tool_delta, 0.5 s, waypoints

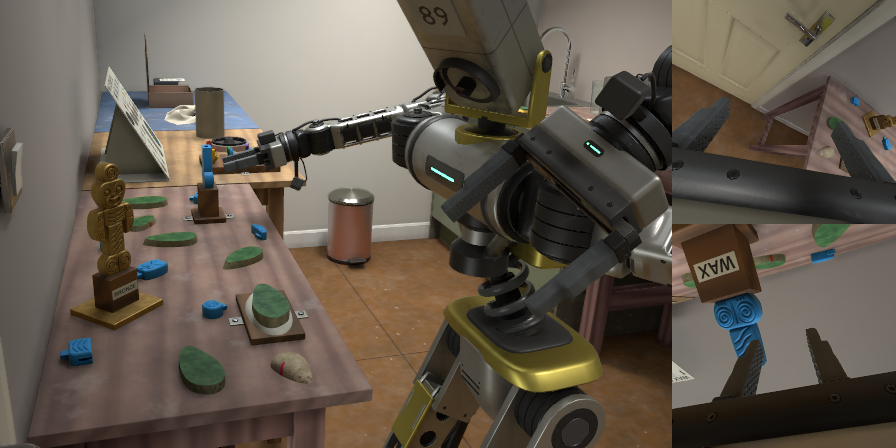R -222 371 1418, -95 26 -20, 20 -2 -98, 47. L 139 198 506, -73 68 -10, -43 -34 84, 110. Base. Camera 514, 1 33 94, 100 -4 0

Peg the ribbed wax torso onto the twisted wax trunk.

R519600556507504508513 L500500500 B500500500
